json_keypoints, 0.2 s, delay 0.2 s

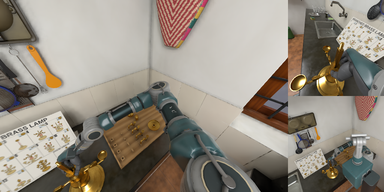R 412 99 192, -34 29 -89, 64 77 0, 14, tips 15 26 124, 15 65 125, 7 45 62, -10 43 56, -22 42 51. Base. Head -40 38. Camera 121 -59 700, 60 -51 -62, -64 -77 0
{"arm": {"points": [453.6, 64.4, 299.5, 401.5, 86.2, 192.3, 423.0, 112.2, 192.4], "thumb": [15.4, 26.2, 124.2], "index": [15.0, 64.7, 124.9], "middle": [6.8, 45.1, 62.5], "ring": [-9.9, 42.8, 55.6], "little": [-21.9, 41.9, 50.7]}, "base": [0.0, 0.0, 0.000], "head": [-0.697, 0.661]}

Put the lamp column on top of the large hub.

{"arm": {"points": [453.4, 64.3, 291.0, 405.9, 91.3, 183.7, 418.6, 106.7, 183.8], "thumb": [16.6, 44.4, 119.1], "index": [17.6, 46.8, 119.0], "middle": [6.8, 44.7, 62.7], "ring": [-10.0, 43.0, 55.6], "little": [-21.5, 41.9, 50.6]}, "base": [-0.2, 0.1, 0.000]}
